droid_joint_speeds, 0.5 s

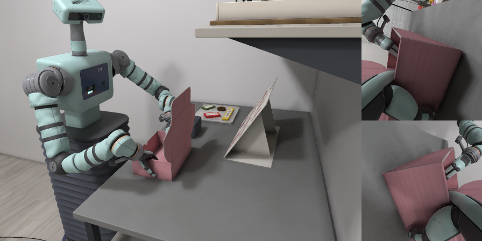R joints 18 15 4 108 84 -107 -53, 474 -197 24, 50 -1 -86, -3 100 -2, 9, tips 13 26 104, 17 48 105, 3 48 105. L joints 40 36 -48 110 59 -64 -15, 467 36 24, 51 2 -86, -5 100 0, 9, tips 13 -25 105, 19 -47 106, 4 -47 106. Torso joints 277. Base. Camera 881 -917 578, -35 85 -39, 93 37 -3

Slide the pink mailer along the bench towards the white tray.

[0.00, 0.00, 0.00, 0.00, 0.00, 0.00, 0.00, 0.67, 0.000, -0.014, 0.000, 0.000, 0.020, 0.000, 0.000, 0.020, 0.000, 0.00, 0.00, 0.00, 0.00, 0.00, 0.00, 0.00, 0.68, 0.000, 0.009, 0.000, -0.002, -0.024, 0.000, 0.000, -0.021, 0.000, 0.000, 0.000, 0.000, 0.000]
